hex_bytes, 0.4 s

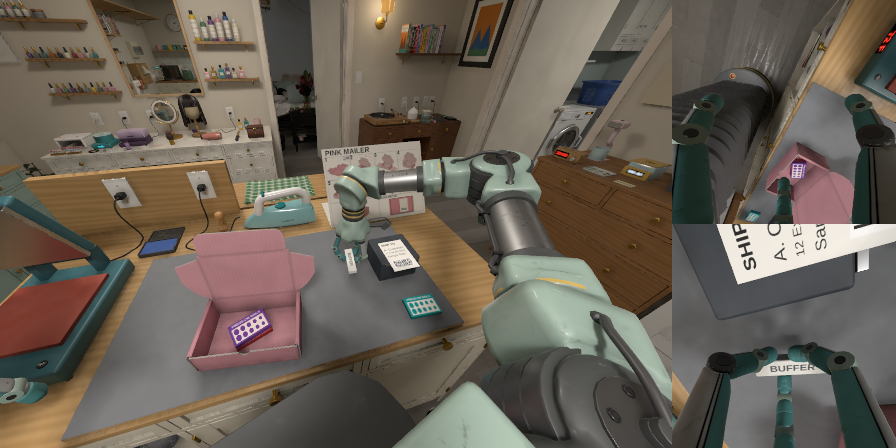R 51 483 477, 3 100 0, -47 2 -88, 23, tips 0 -17 144, 15 5 144, -22 13 147. L -406 305 33, 0 100 0, -94 0 34, 142, tips 0 82 147, 71 -41 147, -71 -41 147. Base. Head -30 37. Camera 1413, 0 60 80, 100 0 0

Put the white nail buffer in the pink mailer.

A40AD45777E980D7D1F0F8008008007FB8197FA7F87EC7F3805805802800800800000800800800800800800800800800800800800800800
